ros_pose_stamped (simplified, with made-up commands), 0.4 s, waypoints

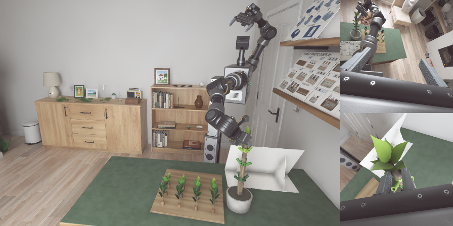R 199 -752 1179, 39 68 -62, 87 -50 0, 22. L 33 -176 1772, -33 -74 -59, -93 13 35, 110. Base. Camera 248 -1785 1627, -39 87 -29, 91 41 1
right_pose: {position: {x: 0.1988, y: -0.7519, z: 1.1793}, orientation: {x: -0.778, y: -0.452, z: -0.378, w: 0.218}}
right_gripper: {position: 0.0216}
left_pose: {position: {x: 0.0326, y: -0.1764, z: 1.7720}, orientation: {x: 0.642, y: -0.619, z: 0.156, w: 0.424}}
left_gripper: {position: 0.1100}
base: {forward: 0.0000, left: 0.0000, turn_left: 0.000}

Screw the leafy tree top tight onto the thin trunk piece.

right_pose: {position: {x: 0.1971, y: -0.7508, z: 1.1803}, orientation: {x: -0.873, y: -0.214, z: -0.425, w: 0.106}}
right_gripper: {position: 0.0000}
left_pose: {position: {x: 0.0297, y: -0.1763, z: 1.7728}, orientation: {x: 0.644, y: -0.618, z: 0.155, w: 0.422}}
